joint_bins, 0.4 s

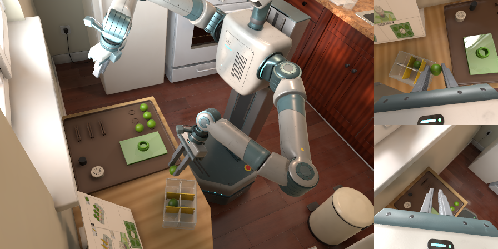R joints 121 10 -108 70 -79 102 117, 707 -119 364, 18 -39 -90, -90 -44 1, 17. L joints 78 55 -78 129 -120 87 65, 589 254 118, 45 -2 -89, -13 -99 -4, 38. Torso joints 615. Base. Camera 945 699 1041, -43 -50 -75, -83 55 11

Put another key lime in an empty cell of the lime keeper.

128 128 128 128 128 128 128 33 114 163 133 118 126 99 110 69 129 128 128 128
